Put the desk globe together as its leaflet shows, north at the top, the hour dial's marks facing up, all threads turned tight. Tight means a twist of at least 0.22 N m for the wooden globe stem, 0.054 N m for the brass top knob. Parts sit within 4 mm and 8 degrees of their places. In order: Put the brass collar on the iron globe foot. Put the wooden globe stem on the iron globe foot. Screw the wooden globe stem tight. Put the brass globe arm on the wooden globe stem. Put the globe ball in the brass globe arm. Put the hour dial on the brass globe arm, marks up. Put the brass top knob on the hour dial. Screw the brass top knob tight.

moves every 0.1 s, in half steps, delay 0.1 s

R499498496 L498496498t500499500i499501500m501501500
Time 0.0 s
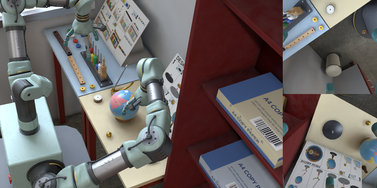C545 R523802524500600500465500594142t500418647i571541647m429541647e525758455 L455802624500600500536500407142t500582647i571459647m429459647e390732595

R485490492 L501494496t500491500i492505500m508505500
R466480485 L503490496500504500500t500488500i490506500m510506500e507506507
R443468476 L507496495500506500500t500489500i490505500m510505500e506512515
R429460470 L507508495500508500500t500492500i491505500m509505500e505522525
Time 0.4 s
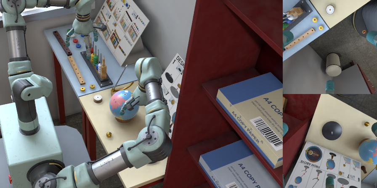C545 R520801523500600500465500594142t500418647i571541647m429541647e525757454 L455801624500600500535500406127t500572647i562464647m438464647e391732595

R420456467 L507522495500508500500t500494500i490505500m510505500
R414452464 L509530495500510500500t500495500i490506500m510506500
R410450463 L509534495500510500500t500495500i491506500m509506500
R407448461 L509534495500512500500t500493500i490506500m510506500
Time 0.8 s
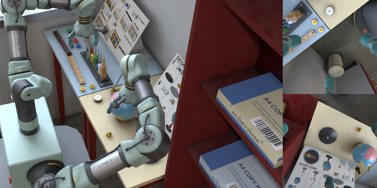C545 R507794518500600500465500594142t500418647i571541647m429541647e523753452 L457805623500600500530500405105t500564647i551471647m449471647e391735599

R405448460 L511534493502512498500t500492500i490506500m510506500
R405450460 L511532493500512498500t500492500i490506500m510506500
R409452461 L515530494500512498500t500492500i490506500m510506500
R414454464 L517528494500512500500t500492500i489506500m511506500
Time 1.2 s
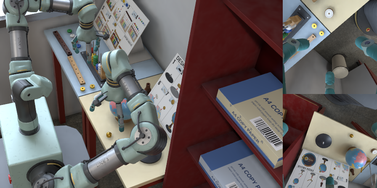C545 R491785512500600500465500594142t500418647i571541647m429541647e520747451 L459811623500600500524500403080t500554647i539478647m461478647e392738601

R420456467 L523524493500512500500t500492500i495503500m505503500
R428460468 L525522491500510500500t500489500i495503500m505503500
R445470476 L529518492500510500500t500488500
R468482483 L532516490500510500500t500499499i497502499m503502499
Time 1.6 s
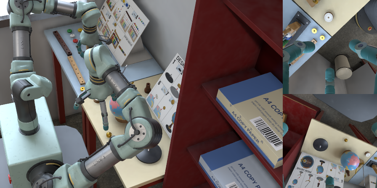C545 R478779507500600500465500594142t500418647i571541647m429541647e516742451 L463815622500600500517500401060t500543647i531482647m469482647e396740604

L534512491500510500500t500492498i488507496m512507496
L534508491500508500500t500495500i500500499m500500499
L534504491500506498500t500492499i494503498m506503498
R498498498 L532500490500504498500t500499501i506497502m494497502
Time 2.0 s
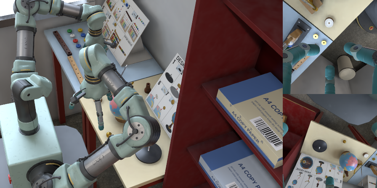C545 R476777506500600500465500594142t500418647i571541647m429541647e514741452 L468818621499600500512500401046t500535646i525486645m475486645e401740605

L525498491
hold
hold
hold
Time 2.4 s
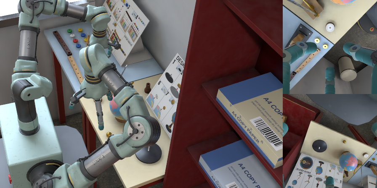C545 R476777506500600500465500594142t500418647i571541647m429541647e514741452 L472818620500600500511500401052t500534647i530483647m470483647e405740605

hold
hold
R499498496
R497496494 L497494495
hold
L497494495
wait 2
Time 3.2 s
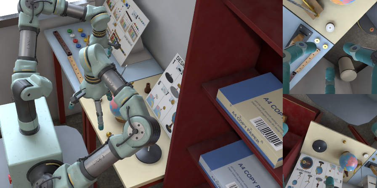C545 R476777505500600500465500594142t500418647i571541647m429541647e514741452 L472818620500600500511500401053t500534647i530483647m470483647e405740605

hold
B500502499
B500510494
B501521487
B502533479
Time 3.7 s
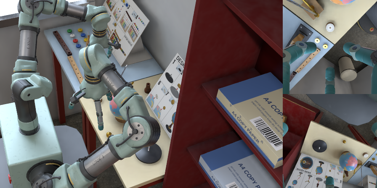C545 R476777505500600500465500594142t500418647i571541647m429541647e514741453 L473818620500600500510500401053t500534647i530483647m470483647e405740606

L495502509500500500500 B503543473
B504552467
L497500504 B505558464
B505561462
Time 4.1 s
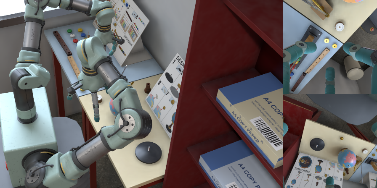C545 R472777517500600500472500596142t500418647i571541647m429541647e507741462 L478818632500600500503500400053t500534647i530483647m470483647e410740623

B505560462
B505558463
B504553466
B503546471
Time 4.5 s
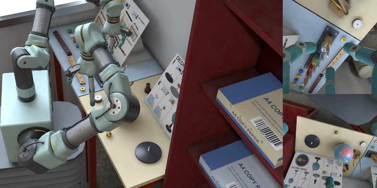C545 R469777536500600500482500598142t500418647i571541647m429541647e498741475 L487818649500600500492500400053t500534647i530483647m470483647e419740646

B502536477
B502525484
B501513492
hold
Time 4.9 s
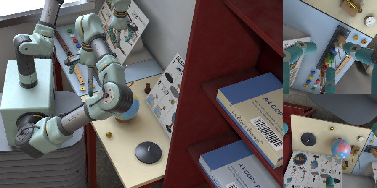C545 R469777547500600500489500599142t500418647i571541647m429541647e493741484 L494818659500600500485500401053t500534647i530483647m470483647e426740660

hold
hold
hold
hold
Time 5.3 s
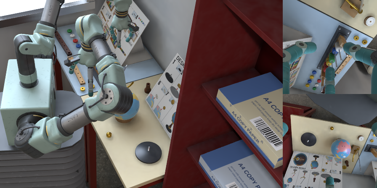C545 R469777546500600500490500599142t500418647i571541647m429541647e493741485 L495817658500600501485501401053t500534647i530483647m470483647e426740661

R498498502 L498498502
L496496497
L492492497500496498500
L488490502498492498500
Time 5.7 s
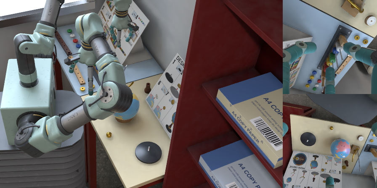C545 R469777548500600500489500599142t500418647i571541647m429541647e493741485 L495818659500600500485500401053t500534647i530483647m470483647e426740661

L481490509496486497500
L475490517496480497500e473514516
L469490518495476495500e465520521
L465490519493470495500e456526526
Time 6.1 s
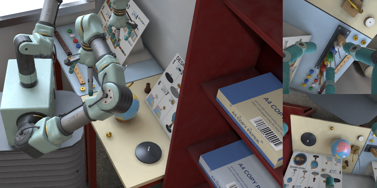C545 R469777547500600500489500599142t500418647i571541647m429541647e493741485 L492817660502600499491499400053t500534647i530483647m470483647e423741663

L461490519491468495500e450530527
L457492518489464494500e447536529
L455496518486462496500e443542532
L454502514484458496500e443550534
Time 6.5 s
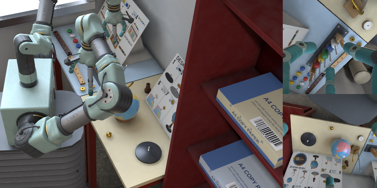C545 R469777547500600500489500599142t500418647i571541647m429541647e493741485 L487816664505600494509494401053t500534647i530483647m470483647e414745667

L456506512480456497500e445558535
L459510504478456497500e447568535
L464514499476456499500e453578536
R498498498 L469516490476458499500e459584535
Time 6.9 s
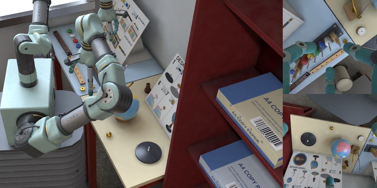C545 R469777547500600500489500599142t500418647i571541647m429541647e493741485 L480817666510598485533483407053t500534647i530483647m470483647e403755673

L476520483474460500500e471590534
L484522473473462502500e481596534
L493522465471464504500e496600532
L502520458473466506500e510602530
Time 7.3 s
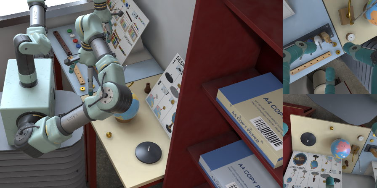C545 R469777547500600500489500599142t500418647i571541647m429541647e493741485 L476820664516595474553470421053t500534647i530483647m470483647e396769678

L511516449473470508500e525598526
L518510442475474509500e541594522
L525506435476478511500e552590519
L530498429480480511500e565584515
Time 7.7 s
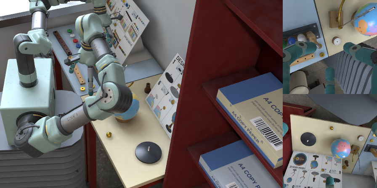C545 R469777547500600500489500599142t500418647i571541647m429541647e493741485 L477823657518591462568461438053t500534647i530483647m470483647e398785683

L533490426482484512500e575574510
Re502498502 L535482424486486510500e584560506
Re500498502 L535476422490488511500e589546500
L535468422494488511500e595530497
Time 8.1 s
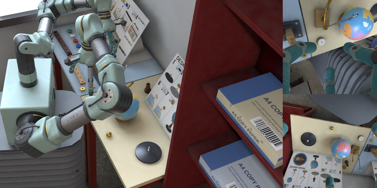C545 R469777547500600500489500599142t500418647i571541647m429541647e493741485 L483823645516587454576459450053t500534647i530483647m470483647e409798685

L533462422499490510500e598516491
L529458423503490508500e596502489
L524456427505490507500e593488485
L520454432507490507500e587484482
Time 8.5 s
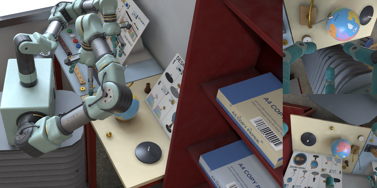C545 R469777547500600500489500599142t500418647i571541647m429541647e493740485 L488817632514587453582463456053t500534647i530483647m470483647e425801684

Re500500502 L515454435509490505500e582474479
L512454441512490504500e574470478
L510456445512490504500e566462477
L507458450512490502500e560462476
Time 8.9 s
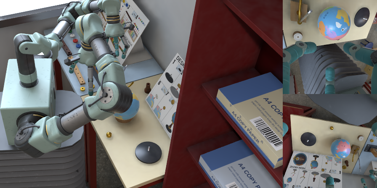C545 R469777547500600500489500599142t500418647i571541647m429541647e492740485 L492811622513590459585468459053t500534647i530483647m470483647e438798681

L504460456512490502500e552460477
L501464462512490500500e543460478
L500468468510492499500e535464481
L500474472510492499500e529470484
